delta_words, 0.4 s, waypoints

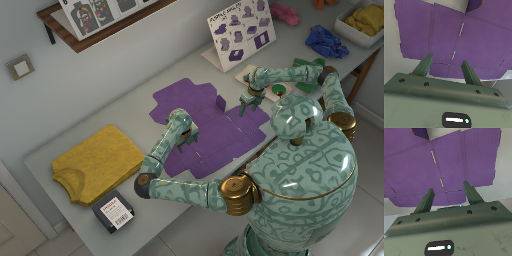R 259 1330 1093, -15 98 -10, 81 18 55, 70. L -15 1330 905, 13 98 12, 81 -18 56, 70. Base. Camera 1422, 0 80 60, 100 0 0

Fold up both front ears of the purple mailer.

R right 62 down 17 near 63 tipaway 4 tipright 7 L right 38 down 18 near 80 tipnear 5 tipleft 5 B500500500
